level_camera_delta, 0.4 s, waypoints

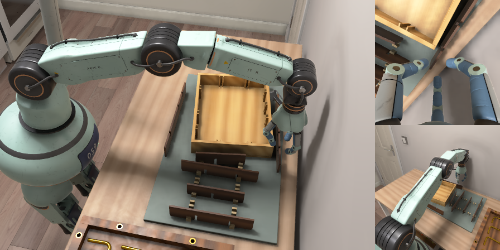R 279 913 778, -1 100 0, 99 1 -11, 38, tips 0 -27 146, 23 14 147, -23 14 147. Base. Camera 1024, 0 73 68, 100 0 0

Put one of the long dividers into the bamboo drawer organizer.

R500522500500502500500t500500500i500500500m500500500 B500500500
